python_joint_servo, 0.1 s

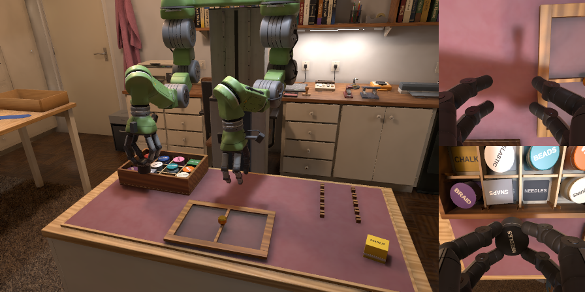R joints -5 -18 72 65 118 148 34, 500 -172 949, 11 -2 -99, 1 100 -2, 21, tips 19 -18 146, 18 19 146, -18 19 146, -18 -18 146. L joints -11 -22 83 49 120 142 -48, 478 137 922, 1 8 -100, 100 -5 1, 47, tips 18 31 146, 18 -31 147, -18 -31 147, -18 31 147. Torso joints 719. Base. Camera 1261 340 1374, -87 -29 -40, -30 95 -3
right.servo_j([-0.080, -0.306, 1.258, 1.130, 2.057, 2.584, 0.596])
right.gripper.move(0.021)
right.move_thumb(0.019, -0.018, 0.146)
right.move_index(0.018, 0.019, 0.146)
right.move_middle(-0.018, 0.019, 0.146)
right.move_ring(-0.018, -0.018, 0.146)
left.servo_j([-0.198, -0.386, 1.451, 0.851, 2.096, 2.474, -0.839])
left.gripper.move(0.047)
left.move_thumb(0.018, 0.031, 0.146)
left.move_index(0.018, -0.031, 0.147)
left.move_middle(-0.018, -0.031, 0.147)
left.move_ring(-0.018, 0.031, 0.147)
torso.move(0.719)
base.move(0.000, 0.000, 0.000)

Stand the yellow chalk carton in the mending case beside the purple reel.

right.servo_j([-0.192, -0.442, 1.276, 1.269, 2.021, 2.604, 0.676])
right.gripper.move(0.006)
right.move_thumb(0.019, -0.010, 0.143)
right.move_index(0.018, 0.006, 0.142)
right.move_middle(-0.018, 0.008, 0.142)
right.move_ring(-0.018, -0.007, 0.142)
left.servo_j([-0.046, -0.325, 1.422, 0.815, 2.146, 2.405, -0.975])
left.gripper.move(0.046)
